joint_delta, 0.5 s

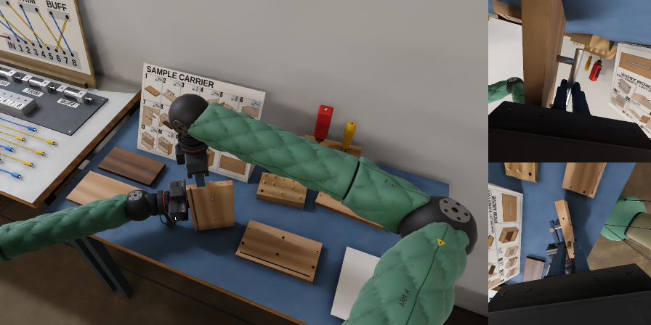R joints 78 22 -83 112 80 -97 -33, 637 85 238, 0 0 -100, -86 -51 1, 16. L joints 18 46 -47 112 142 -12 82, 682 82 101, 50 -87 1, 87 50 0, 11. Torso joints 755. Base. Camera 181 -216 931, 60 24 -76, 37 -93 0

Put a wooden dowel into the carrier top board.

R499492499481497502490500 L503501496500499502502489 B500500500
